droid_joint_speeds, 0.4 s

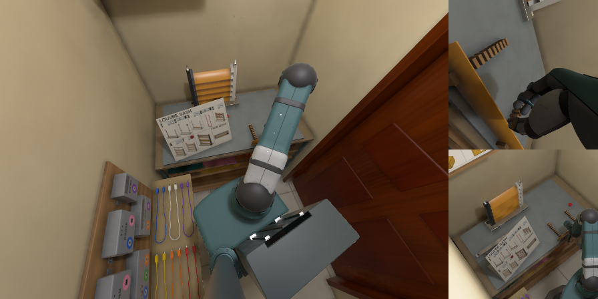R joints 53 51 120 -38 -45, 366 -426 895, -17 -49 -86, 95 -32 0, 15, tips 15 32 125, 23 62 126, 7 62 126. Torso joints 759. Base. Camera -1 140 1695, 45 -25 -86, -49 -87 0

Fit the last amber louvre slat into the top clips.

[0.04, 0.03, 0.02, -0.11, -0.08, 0.85, 0.000, 0.000, 0.000, 0.000, 0.000, 0.000, 0.000, 0.000, 0.000, 0.000, 0.000, 0.000, 0.000]
